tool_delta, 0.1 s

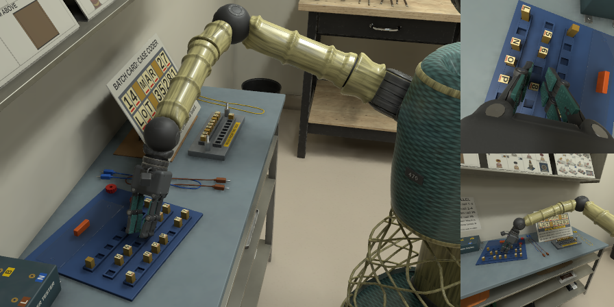R -209 892 1104, -22 85 -48, -91 0 42, 26. Base. Camera 939, 0 52 85, 100 -1 0

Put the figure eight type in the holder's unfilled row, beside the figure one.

R501499500500500500483 B500500500
